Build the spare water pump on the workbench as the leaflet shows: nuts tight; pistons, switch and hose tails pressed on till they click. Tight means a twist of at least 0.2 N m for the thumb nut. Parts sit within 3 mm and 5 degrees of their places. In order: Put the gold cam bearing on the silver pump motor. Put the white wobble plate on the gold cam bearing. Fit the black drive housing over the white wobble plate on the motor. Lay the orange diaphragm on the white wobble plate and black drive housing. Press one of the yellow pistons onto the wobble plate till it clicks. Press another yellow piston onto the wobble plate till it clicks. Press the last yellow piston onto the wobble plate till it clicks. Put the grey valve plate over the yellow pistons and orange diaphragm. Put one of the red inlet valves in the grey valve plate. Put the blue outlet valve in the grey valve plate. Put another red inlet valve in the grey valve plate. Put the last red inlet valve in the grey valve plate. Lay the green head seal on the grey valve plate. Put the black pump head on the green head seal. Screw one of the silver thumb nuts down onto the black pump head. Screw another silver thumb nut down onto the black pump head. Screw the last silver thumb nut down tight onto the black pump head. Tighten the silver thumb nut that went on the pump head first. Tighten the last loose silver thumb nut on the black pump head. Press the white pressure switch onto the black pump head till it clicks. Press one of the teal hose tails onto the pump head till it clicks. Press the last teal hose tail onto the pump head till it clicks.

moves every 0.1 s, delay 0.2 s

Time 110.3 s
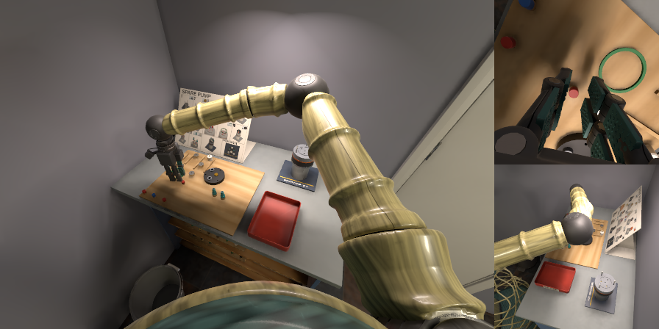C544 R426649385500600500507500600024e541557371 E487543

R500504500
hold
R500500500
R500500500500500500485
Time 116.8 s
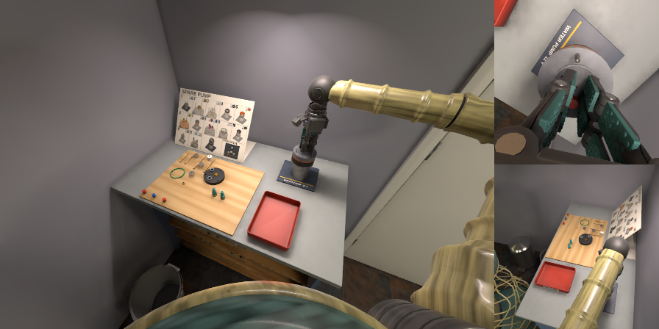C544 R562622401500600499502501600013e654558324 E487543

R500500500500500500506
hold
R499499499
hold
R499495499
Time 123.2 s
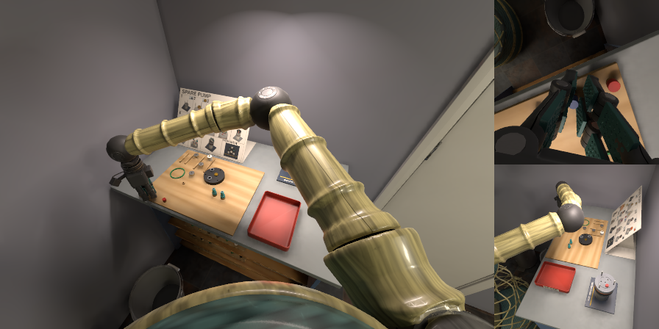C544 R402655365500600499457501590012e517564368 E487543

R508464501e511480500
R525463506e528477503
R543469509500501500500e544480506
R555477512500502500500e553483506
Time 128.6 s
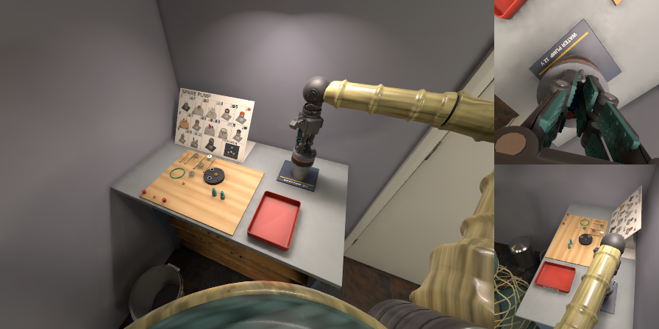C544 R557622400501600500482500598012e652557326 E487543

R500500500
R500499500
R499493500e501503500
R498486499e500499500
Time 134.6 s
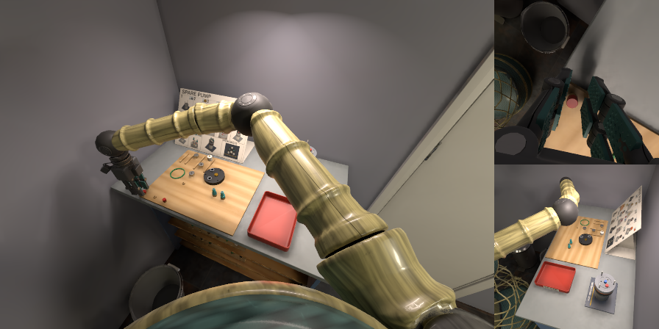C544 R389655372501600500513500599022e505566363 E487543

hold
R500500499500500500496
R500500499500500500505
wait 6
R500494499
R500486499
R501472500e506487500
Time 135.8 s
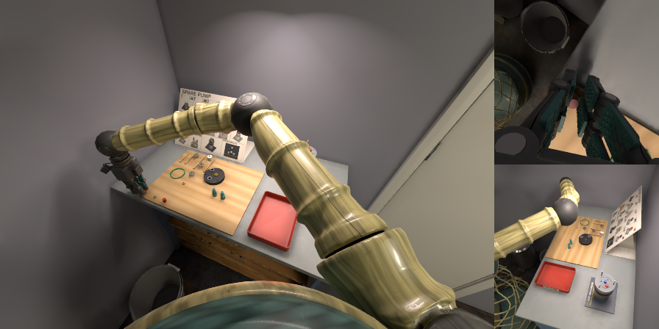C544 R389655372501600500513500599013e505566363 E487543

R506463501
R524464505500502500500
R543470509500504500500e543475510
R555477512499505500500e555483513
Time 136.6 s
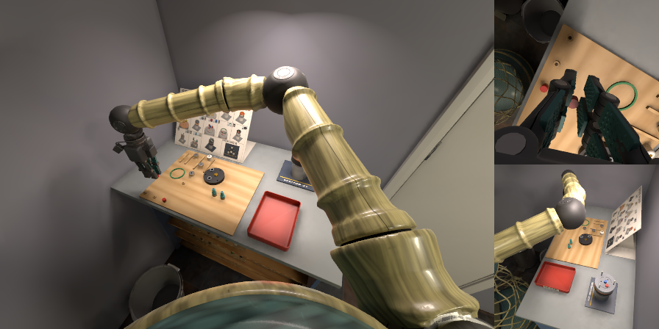C544 R411634377499600501520500598013e528550368 E487543

R559488512499509499500e556490500
R559487512500509499500e556490497
R559487512500509499500e556490494
R560487512499510499500e556492492
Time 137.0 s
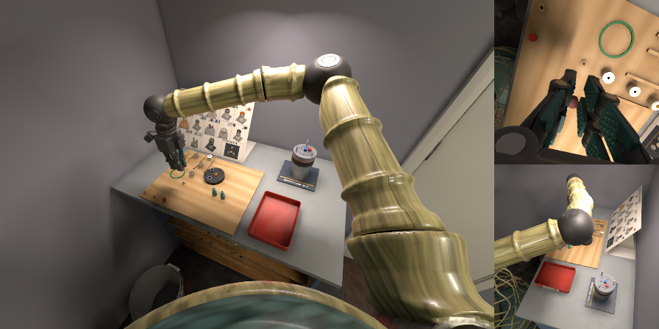C544 R436629382500600500532500595013e553545369 E487543

R559487512499510499500e554493490
R559487513500510499500e554494487
R559487512500510499500e553496485
R560487512499510499500e553496482
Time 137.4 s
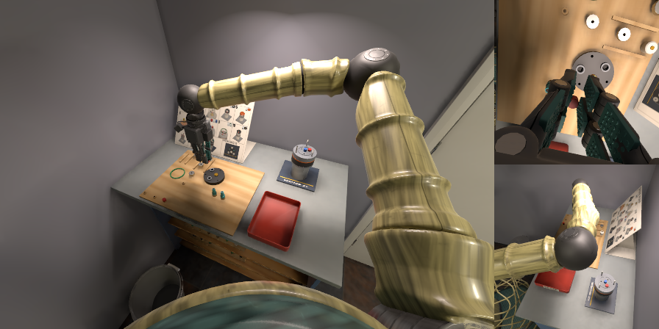C544 R461623387500600500545500589013e577541366 E487543

R560487512499510499500e551497481
R559487512500510499500e550499479
R559487512500510500500e547501478
R559488512499510500500e546502476
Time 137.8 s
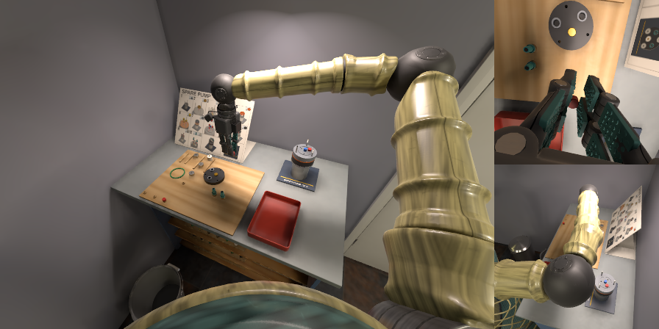C544 R487617392500600500558500582013e601540358 E487543

R559487513499509499500e544503475
R559488513500508499500e541505475
R559488512500508499500e540506474
R560491512500508499500e538508474
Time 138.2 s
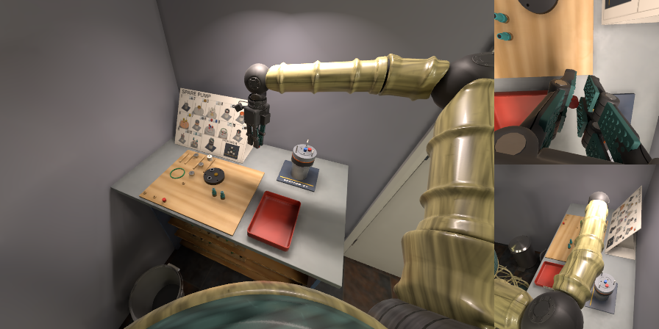C544 R512611398499600500569501573013e621540348 E487543

R560494512500507499500e535510474
R556498512500506499500e531511476
R550502510500505499500e526512479
R539507508500504499500e520511484
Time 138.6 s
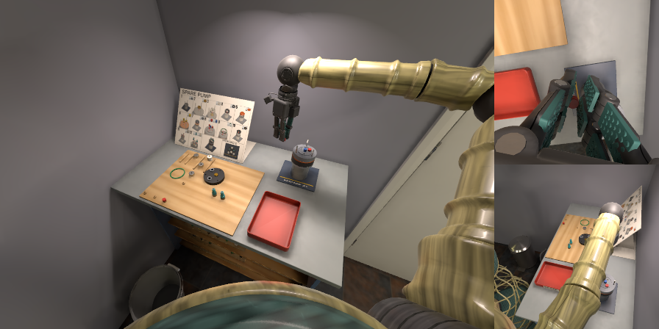C544 R538607403500600500576500565013e638544336 E487543

R527512506500503499500
R514513503
R504511501
hold
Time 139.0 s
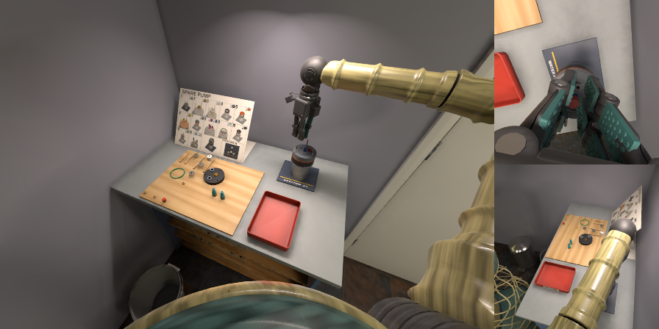C544 R555610407500600500580500560013e647549329 E487543

hold
hold
hold
hold
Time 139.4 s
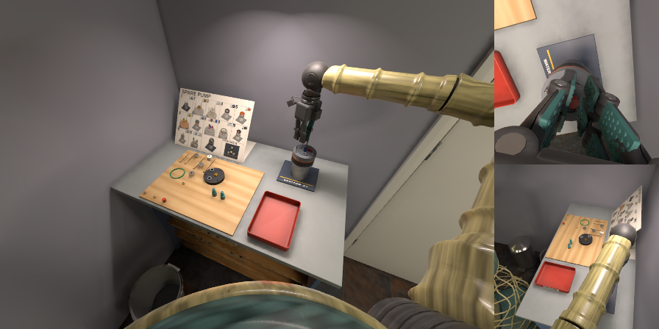C544 R556613407501600500580500560013e647550329 E487543

hold
R499499500
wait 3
R499504500
R498509500
R498513500
R499515499
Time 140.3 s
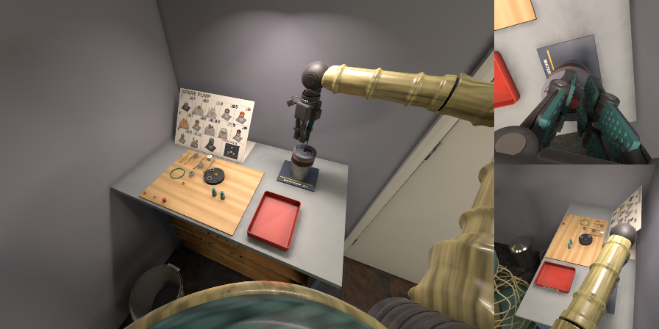C544 R556614407500600500580500560013e647550329 E487543

R500514499
R500510499
R499507500
R499505500
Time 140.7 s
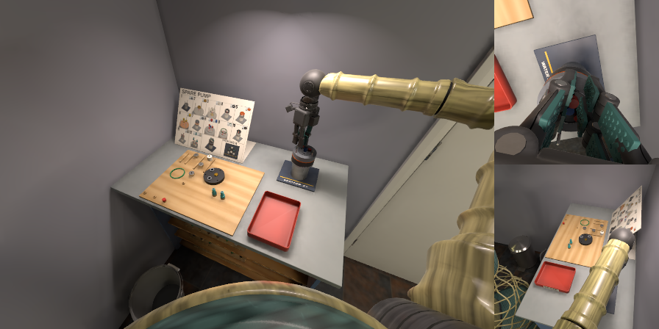C544 R556620407501600500580500560013e647551330 E487543

hold
hold
R499501499500500500510
R499501499500500500506
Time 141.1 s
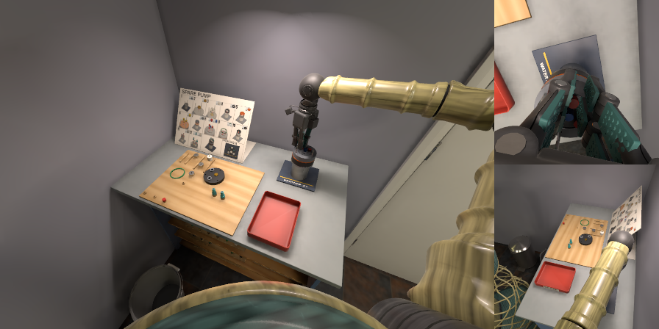C544 R556622407500600500580500560013e647552330 E487543

hold
R500499500
R500498500e501504500
R499494500
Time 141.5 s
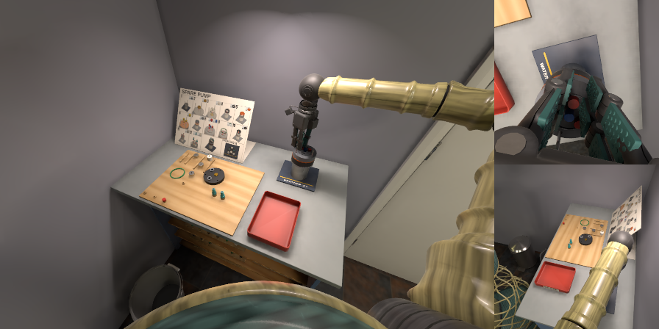C544 R556622407500600500580500560019e647552330 E487543

R499488499
R495476498500499500500
R487469496500498500504
R468476490500496500500e486487510
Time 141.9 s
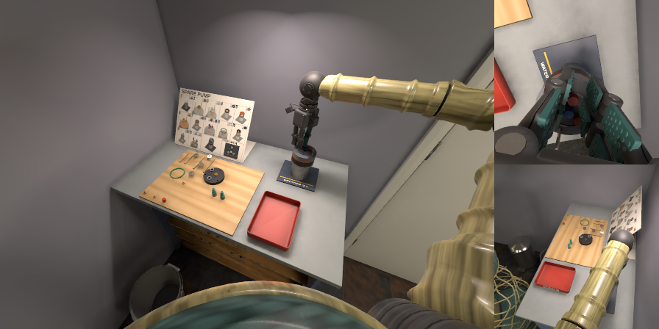C544 R556620407500600500580500560019e647552330 E487543

R451490484500494500500e478489518
R444500482500492500500e473489522
R446505483500491500500e471490523
R447509482500490500500e469493524
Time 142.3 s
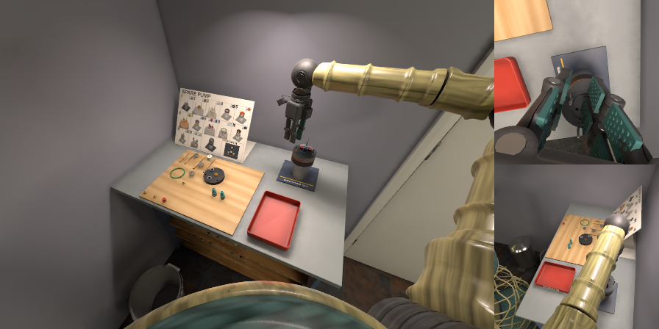C544 R543610403500600500577500564023e641546334 E487543

R448512483500490500500e468494523
R448514484500490500500e467497523
R448515484500489501500e465498523
R449515484500488501500e464499522
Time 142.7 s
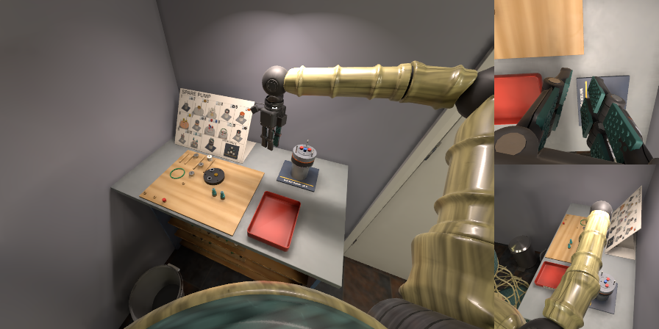C544 R521614396501600500567499574023e628543344 E487543

R449514483500488501500e461500522
R448514483500488500500e459502522
R448514484500487501500e456503521
R449515484500487501500e457504519
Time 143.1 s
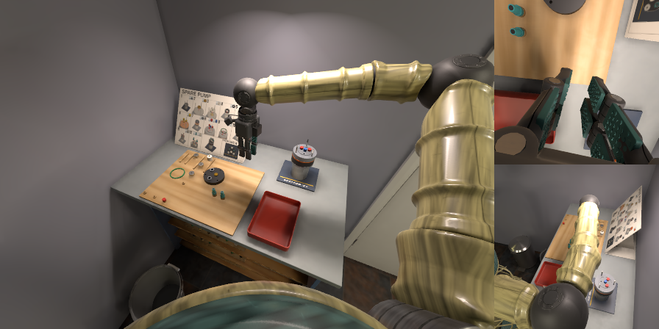C544 R499621389501600500553499585023e612542354 E487543

R449514483500488501500e455503517
R449515483500488501500e453504516
R449515484500487500500e452506515
R449514484500488500500e452507513
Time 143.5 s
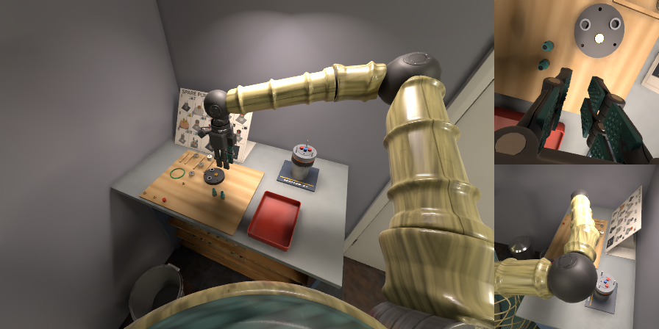C544 R476627381501600500536500593023e592543362 E487543

R449515483500488501500e451509511
R449514484500489501500e452508508
R450514484500489501500e451509506
R449514484500490501500e450512505
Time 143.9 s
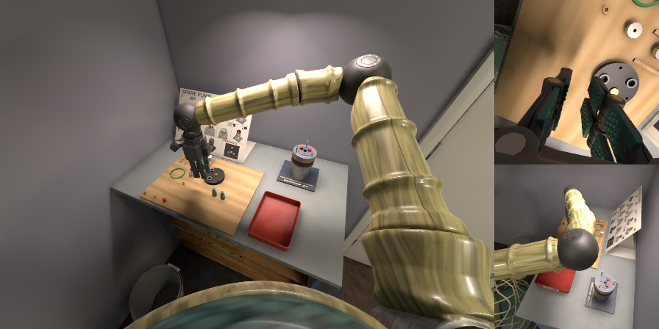C544 R454634374501600500518500598023e570546368 E487543

R450514484501491501500e451512503
R452514484501492500500e451510500
R455513485500493500500e454510498
R463510488500495501500e465510498
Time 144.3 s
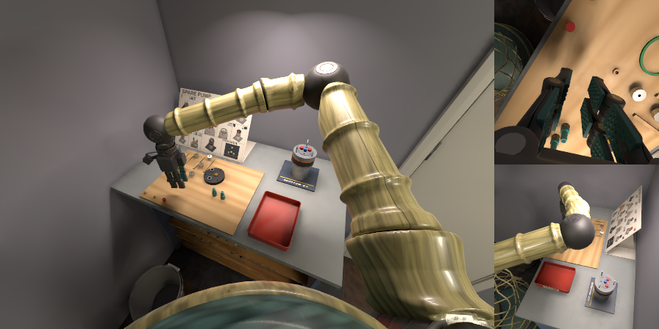C544 R433640367501600500503500600023e548550370 E487543

R472507491500496501500e474508498
R482505495e482505498
R489504497e491504499
R495501498
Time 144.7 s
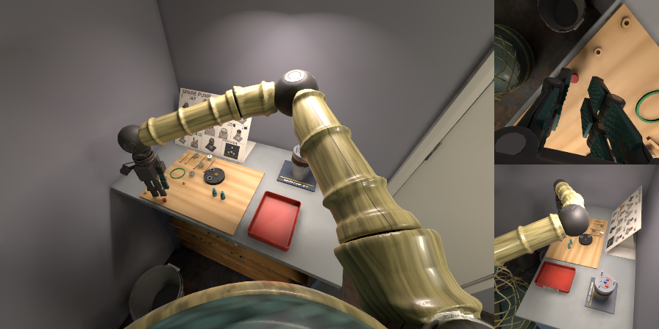C544 R416644362501600499495501600023e532554369 E487543

R498500499
hold
hold
hold
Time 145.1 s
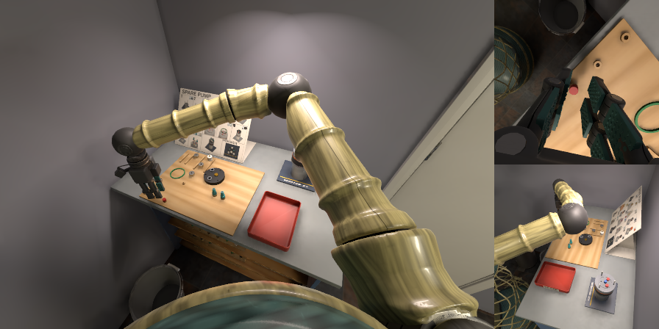C544 R413645361501600500494501600023e528555369 E487543

hold
R501500500
hold
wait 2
R500505499500497500500
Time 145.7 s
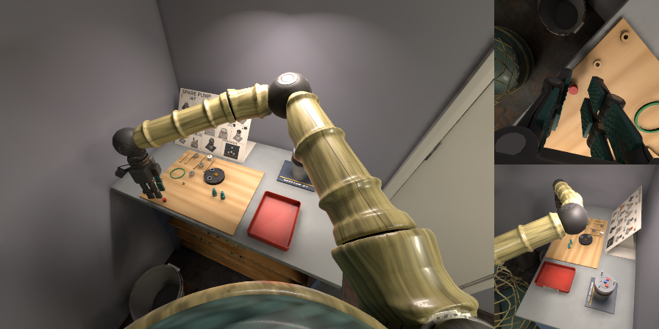C544 R413646361501600500494500600023e529555369 E487543

R501511498500495500500
R500517498500494500500
R500520499500494500500e498514502
R500518499
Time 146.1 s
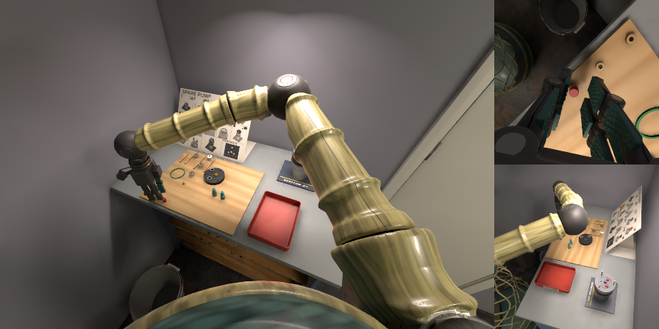C544 R413649361500600500490500599023e529556369 E487543

R500512500
R500504500
hold
hold
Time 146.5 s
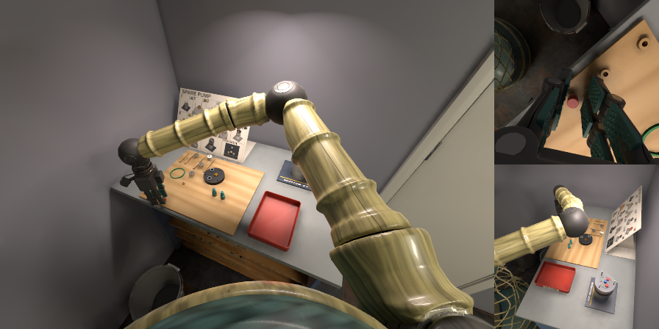C544 R413655360501600499485501599023e528561370 E487543

R500500500501500500486
hold
hold
hold
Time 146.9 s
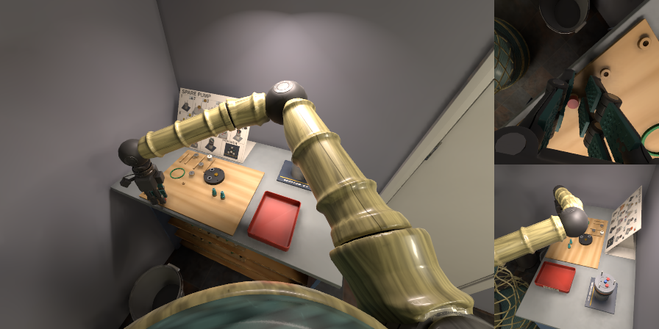C544 R413655360501600500485500599013e527561370 E487543

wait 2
R500493500
R500485500
R502472500e508486499
R508463501499499500500e514482499
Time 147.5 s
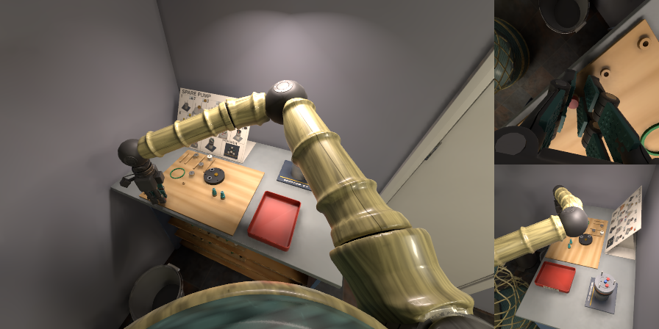C544 R413654360501600500485500599013e528560369 E487543

R525462506499497500500e530480501
R543469510500494500500e547483503
R556477512500492500500e559488503
R559482513499491499500e560492501
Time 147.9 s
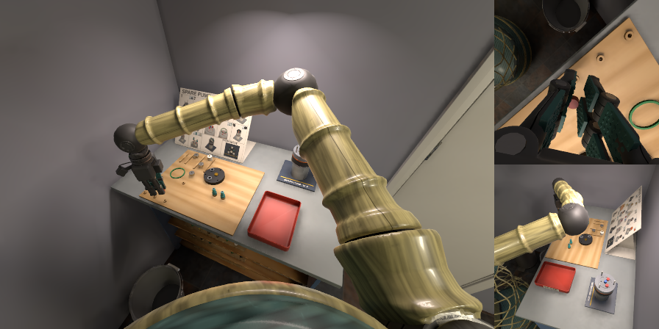C544 R418640362500600500483500599013e535552369 E487543

R559484513499490499500e560493498
R559484513499489499500e561494495
R560485513499488499500e560495492
R561485513500488499500e560497489
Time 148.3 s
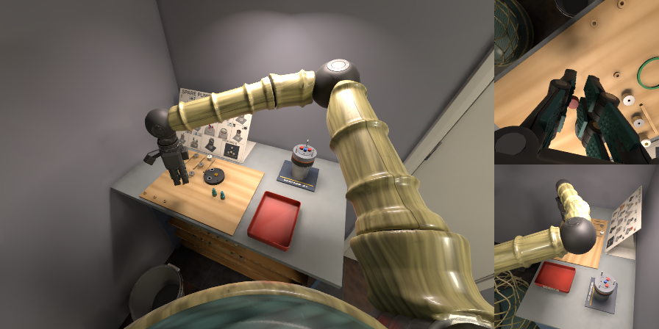C544 R442632367500600500470499595013e560548369 E487543

R560485513500487499500e560498486
R559485513499487499500e557500484
R560485513499486499500e558500481
R560485513500486499500e558501478
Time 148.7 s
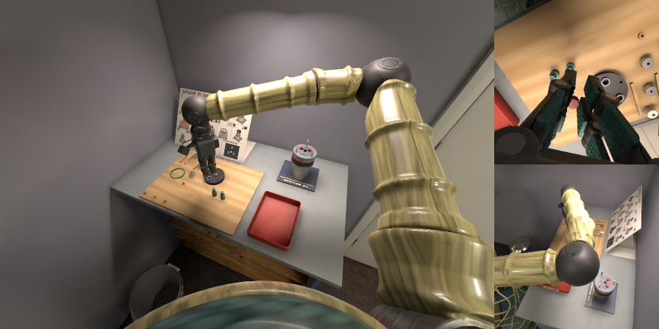C544 R468625373499600501453499589013e586546365 E487543

R560485513500486499500e555503476
R560485513500486499500e553505474
R560485513499486499500e551506472
R559485513499487499500e548507471
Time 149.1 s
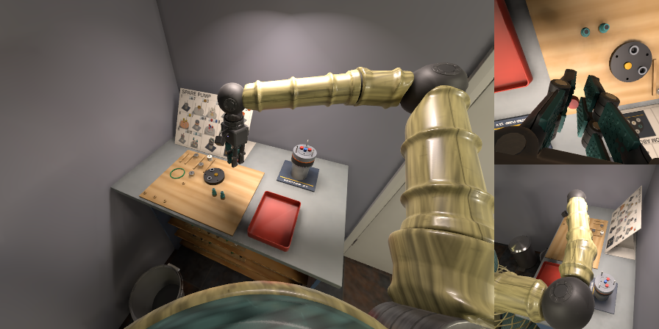C544 R493618378500600500436499577013e611547356 E487543

R560484513500488499500e544508470
R560486513500489499500e542508469
R561488513500489499500e540510468
R560491513500490499500e537511468
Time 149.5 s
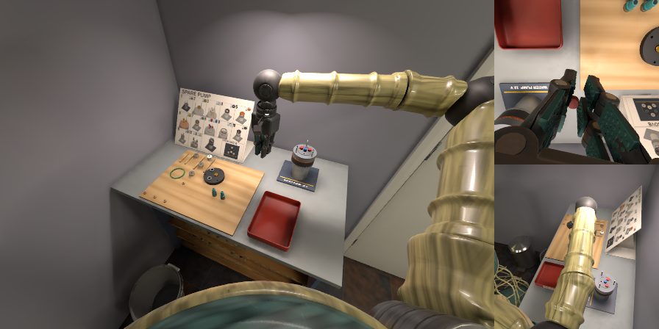C544 R519611384500600500423500563013e632550343 E487543

R557496513500491499500e533514470
R551501512500493499500
R541508509500494499500
R529512506500496499500
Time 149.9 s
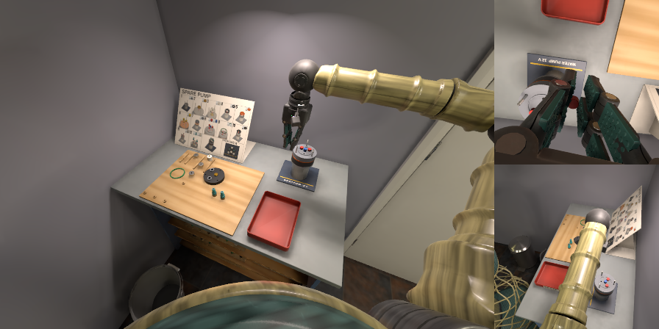C544 R544607390500600500414500551013e648555329 E487543

R515513503
R504510501
R500506500
hold
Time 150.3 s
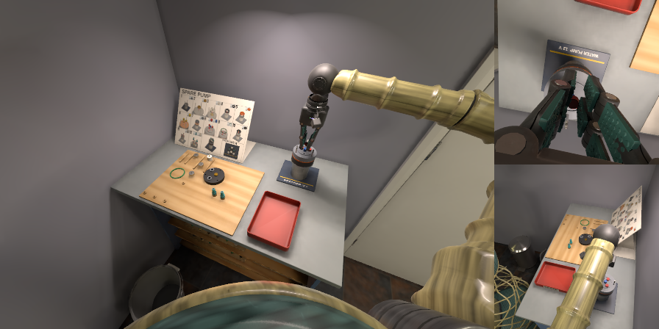C544 R557611392500600500411500546013e655559322 E487543

hold
hold
hold
hold
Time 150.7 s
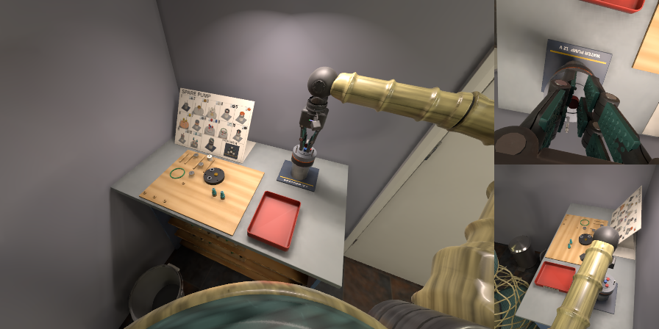C544 R558613393501600500411500546013e655559322 E487543

hold
R498500500
hold
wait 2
R499503499
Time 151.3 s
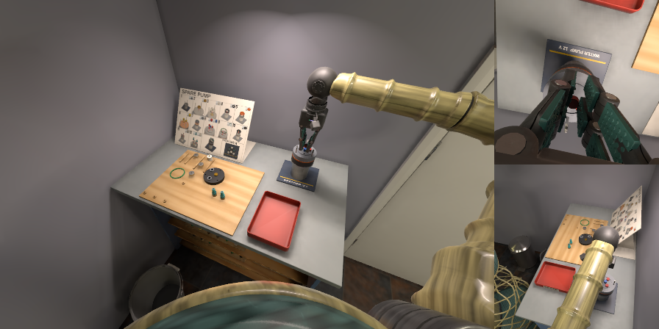C544 R557613393501600500411500546013e655559323 E487543

R499508499
R499513500
R500515500
R500513500
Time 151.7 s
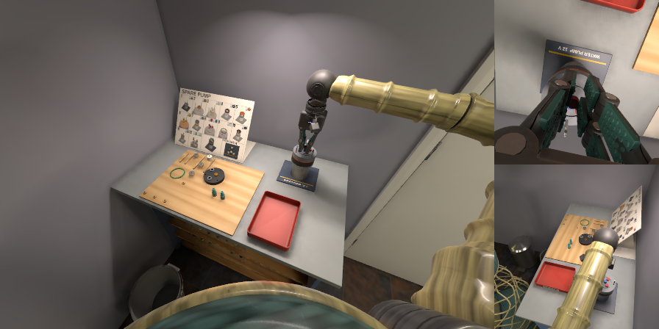C544 R557616393501600500411501546013e655560323 E487543

R499509499
R499507499e501505500
R499505499e501505500
R500503500
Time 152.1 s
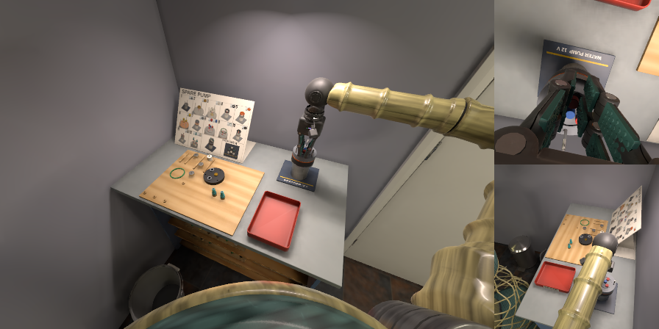C544 R557621392501600500411500546013e655561323 E487543

hold
hold
hold
R499500500500500500510
R499500500500500500506
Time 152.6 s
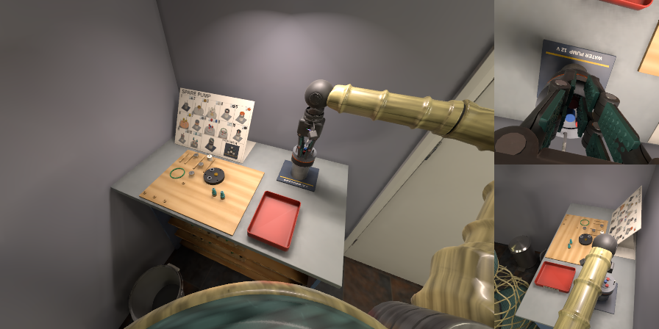C544 R557622393501600500411500546013e655562323 E487543

hold
hold
R499497499
R499491499
